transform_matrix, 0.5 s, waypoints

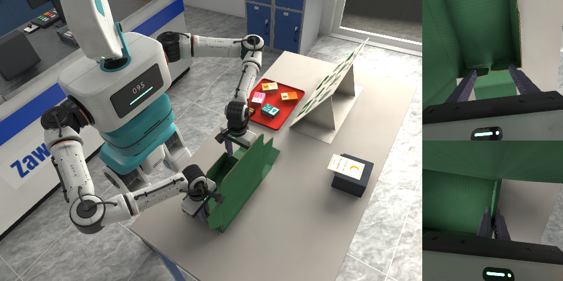R 441 -96 818, 0 -1 -100, 3 -100 1, 8. L 415 161 867, 0 0 -100, -100 0 0, 86. Base. Camera 868 -392 1818, -48 45 -75, 77 63 -12
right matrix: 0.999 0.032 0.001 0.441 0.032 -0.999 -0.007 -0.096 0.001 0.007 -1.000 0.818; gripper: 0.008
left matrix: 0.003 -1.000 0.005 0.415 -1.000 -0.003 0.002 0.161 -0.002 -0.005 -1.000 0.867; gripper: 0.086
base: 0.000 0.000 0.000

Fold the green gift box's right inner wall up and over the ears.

right matrix: 1.000 0.028 0.002 0.443 0.028 -1.000 0.003 -0.096 0.003 -0.003 -1.000 0.819; gripper: 0.005
left matrix: 0.003 -1.000 0.004 0.414 -1.000 -0.003 -0.010 0.157 0.010 -0.004 -1.000 0.887; gripper: 0.046
